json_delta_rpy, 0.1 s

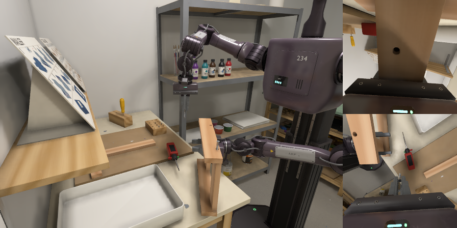R 449 -273 269, 0 0 -100, 89 -46 0, 8. L 461 -160 130, 86 -50 0, 50 86 0, 59. Base. Camera 890 482 574, -41 -84 -36, -90 44 -1

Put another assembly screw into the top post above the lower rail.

{"right": {"position": {"x": -4.6, "y": 21.5, "z": 9.1}, "rotation": {"roll": -0.1, "pitch": -0.1, "yaw": 6.4}, "grip": 0.00}, "left": {"grip": 0.45}}
